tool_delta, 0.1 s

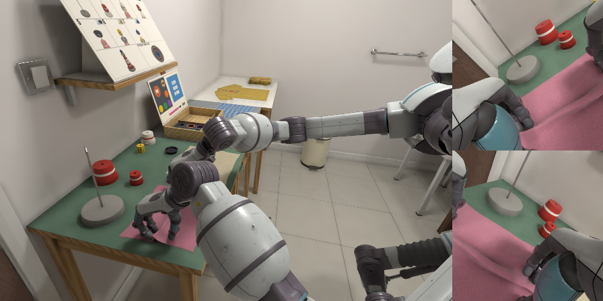R -128 538 672, 0 100 0, -98 0 22, 33, tips 21 31 154, 29 88 155, 6 82 155. L -168 538 478, -1 100 0, 98 1 -22, 35, tips 21 -26 153, 30 -81 155, 6 -82 154. Base. Camera 1359, 2 49 87, 100 -3 0

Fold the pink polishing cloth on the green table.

R500499505501499500489t500505500i500491499m500496500 L500499506500500500490t500494500i500506500m500505500 B500500500
